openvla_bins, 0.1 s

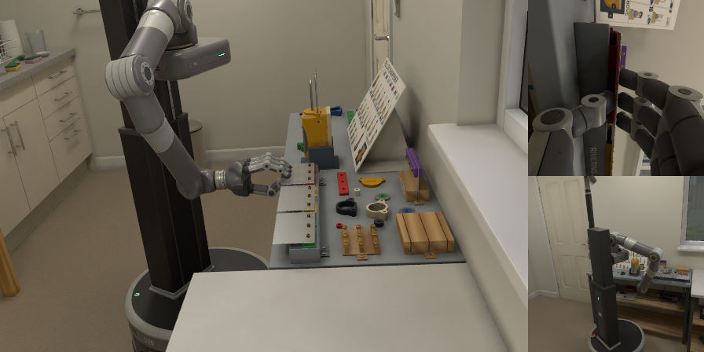R 60 -4 1617, 99 -9 -13, -13 -91 -39, 0, tips 0 -11 174, 30 9 177, 0 9 177, -30 9 177. Base. Camera 1457, -10 -91 -39

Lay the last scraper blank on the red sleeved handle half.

128 128 128 128 128 128 2 128 127 128 128 129 128 128 129 128 128 129 128 128 128 128
